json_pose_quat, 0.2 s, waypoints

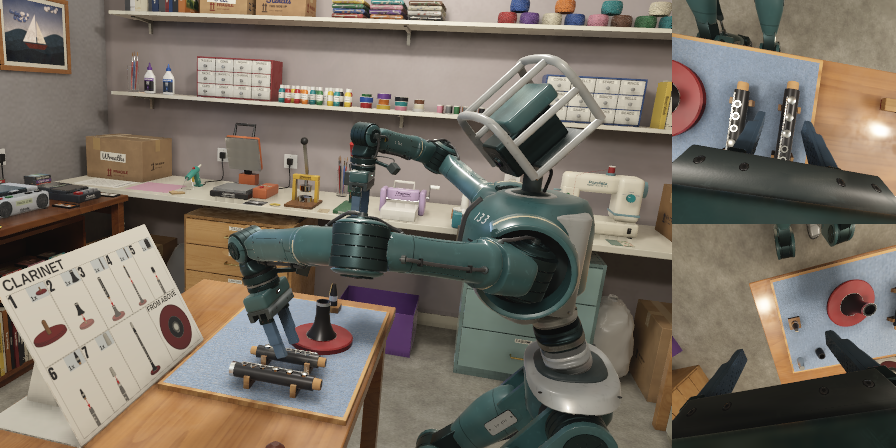R 419 -211 277, 0 0 -100, 0 100 0, 110. L 463 235 105, -40 0 -91, 7 100 -3, 51. Base. Camera 166 1173 586, 22 -95 -23, -97 -24 6
{"right": {"position": [0.419, -0.211, 0.277], "rotation": [0.000, 0.000, 1.000, 0.001], "gripper": 0.110}, "left": {"position": [0.463, 0.235, 0.105], "rotation": [0.206, -0.036, -0.978, 0.010], "gripper": 0.051}, "base": [0.000, 0.000, 0.000]}

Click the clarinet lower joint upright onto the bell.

{"left": {"position": [0.462, 0.241, 0.103], "rotation": [0.254, -0.006, -0.967, -0.001]}}
